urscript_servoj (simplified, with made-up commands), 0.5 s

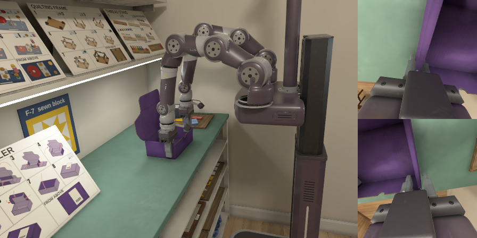R joints -16 47 17 100 -1 15 17, 427 -86 69, 0 0 -100, -2 -100 0, 30. L joints -8 55 17 97 0 11 6, 439 136 26, 1 0 -100, -3 -100 0, 13. Torso joints 817. Base. Camera -45 1172 561, 36 -88 -31, -93 -36 -8
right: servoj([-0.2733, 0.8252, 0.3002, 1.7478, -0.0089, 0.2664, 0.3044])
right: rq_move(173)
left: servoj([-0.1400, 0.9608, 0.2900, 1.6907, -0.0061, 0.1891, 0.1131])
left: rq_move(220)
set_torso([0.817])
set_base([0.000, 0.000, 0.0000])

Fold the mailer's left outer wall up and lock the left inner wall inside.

right: servoj([-0.2963, 0.8129, 0.2371, 1.5783, 0.5699, 0.4945, -0.1731])
right: rq_move(211)
left: servoj([-0.1400, 0.9728, 0.2914, 1.6821, 0.0188, 0.1862, 0.0889])
left: rq_move(237)
set_base([0.000, 0.000, -0.0001])
